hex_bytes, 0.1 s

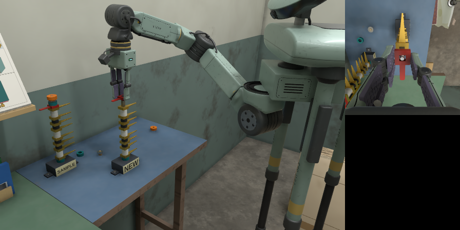R -159 317 933, 0 100 0, 81 0 -59, 25. Base. Camera 608, 1 39 92, 100 -3 0

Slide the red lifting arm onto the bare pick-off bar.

7FF800816800800800DEE800800800
